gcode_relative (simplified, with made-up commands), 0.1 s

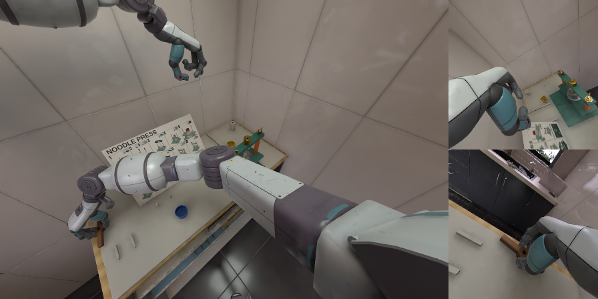R 458 434 852, 0 -1 -100, -43 90 -1, 22, tips 24 40 152, 34 84 155, 8 81 155. L 702 -49 1325, 0 1 -100, -52 86 1, 11, tips 24 -36 133, 26 -81 135, 9 -55 93. Base. Head -15 46. Camera 121 -20 1539, 67 -18 -72, -26 -97 0

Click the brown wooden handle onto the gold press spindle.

T1 G91 G1 X0.3 Y-0.6 Z12.0 A0.0 B0.0 C0.0 S5.9
T1 M100 (thumb) -0.3 -1.2 0.7
T2 G91 G1 X0.0 Y0.0 Z0.0 A0.0 B0.0 C0.0 S11.2
